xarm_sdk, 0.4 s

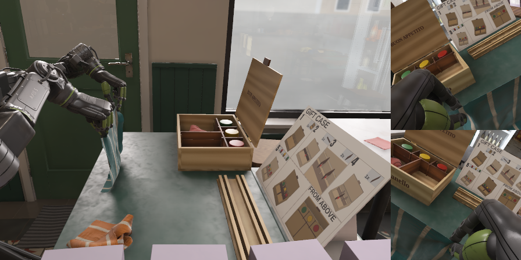R 425 -32 1009, 11 26 -96, 99 8 13, 0, tips 11 42 123, 17 50 125, 6 45 63, -10 43 56, -22 42 51. L 427 173 1012, 11 -26 -96, -99 8 -14, 0, tips 16 -39 125, 18 -52 126, 6 -45 63, -10 -43 56, -22 -41 51. Base. Camera 614 -832 1347, 9 92 -38, 100 -8 4
right.set_servo_cartesian([424.8, -32.2, 1009.0, 172.2, -14.1, 96.8])
right.set_gripper_position(0)
right.move_thumb(10.6, 42.2, 123.4)
right.move_index(16.8, 49.8, 125.2)
right.move_middle(6.1, 44.8, 62.9)
right.move_ring(-9.9, 43.1, 55.8)
right.move_little(-21.8, 42.0, 50.8)
left.set_servo_cartesian([426.6, 173.0, 1011.9, -171.8, -14.0, -96.8])
left.set_gripper_position(0)
left.move_thumb(15.7, -38.9, 124.9)
left.move_index(17.8, -52.0, 125.8)
left.move_middle(6.1, -44.7, 62.9)
left.move_ring(-9.7, -42.7, 55.9)
left.move_little(-21.8, -41.5, 51.0)
base.move(0.0, 0.0, 0.0)

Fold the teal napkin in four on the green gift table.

right.set_servo_cartesian([449.0, -32.7, 991.2, 172.1, -14.2, 96.9])
right.set_gripper_position(3)
right.move_thumb(16.8, 58.1, 117.4)
right.move_index(20.8, 30.1, 116.0)
right.move_middle(6.2, 44.7, 62.8)
right.move_ring(-10.3, 42.7, 55.8)
right.move_little(-21.4, 41.9, 51.0)
left.set_servo_cartesian([450.8, 173.6, 994.5, -171.7, -14.1, -96.8])
left.move_thumb(17.0, -59.0, 117.0)
left.move_index(19.7, -33.8, 117.7)
left.move_middle(6.1, -44.6, 62.9)
left.move_ring(-10.2, -42.2, 56.1)
left.move_little(-21.5, -41.5, 51.0)
